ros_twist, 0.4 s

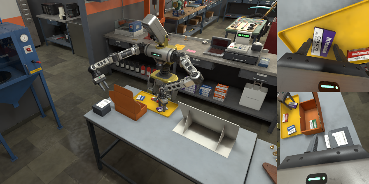R 598 -192 1002, -1 70 -72, 100 2 0, 34. L 328 224 818, 0 0 -100, -45 -89 0, 73. Base. Camera 1460 919 1883, -63 -54 -56, -64 77 -3

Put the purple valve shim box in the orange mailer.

right_twist: {linear: {x: 0.000, y: 0.000, z: 0.000}, angular: {x: 0.00, y: 0.00, z: 0.00}}
right_gripper: {position: 0.034}
left_twist: {linear: {x: 0.000, y: 0.000, z: -0.001}, angular: {x: 0.00, y: 0.00, z: 0.00}}
left_gripper: {position: 0.064}
cmd_vel: {linear: {x: 0.000, y: 0.000}, angular: {z: 0.000}}
